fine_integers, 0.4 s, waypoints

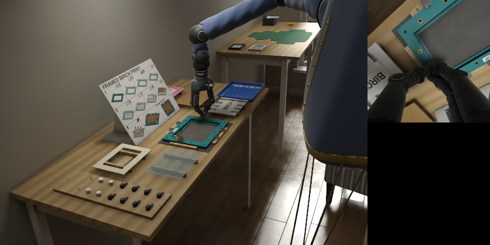R 601 -549 58, 0 0 -100, 77 64 0, 0, tips 0 -8 177, 15 6 178, -15 6 178. Base. Camera 228 1042 773, 26 -87 -43, -96 -26 -6
60070,-54913,5768,-13376,-28380,-19,0,0,-766,17661,1517,610,17847,-1517,603,17819,0,0,0

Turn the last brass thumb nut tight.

60369,-55148,5755,-1688,-31305,-27,33,0,-659,17556,1517,593,17703,-1517,535,17757,1,1,-4
